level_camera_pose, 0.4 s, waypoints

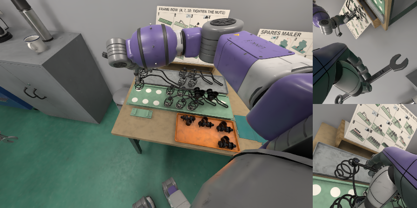R -60 376 442, 6 99 10, 54 -12 83, 83, tips 16 -4 124, 23 99 125, 6 90 126, -10 43 56. L -509 318 121, -50 0 87, -87 -1 -50, 7, tips 14 -37 125, 22 -59 126, 4 -60 126, -10 -41 66. Base. Head -30 55. Camera 558, 0 82 58, 100 0 0
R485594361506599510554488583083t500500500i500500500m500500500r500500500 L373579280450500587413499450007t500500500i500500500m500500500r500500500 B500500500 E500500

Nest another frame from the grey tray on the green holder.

R487605360505599509555490583069t503548495i498470501m500487499r500499501 L373579280450500587413499450000t502483494i499509497m500508497r500500499
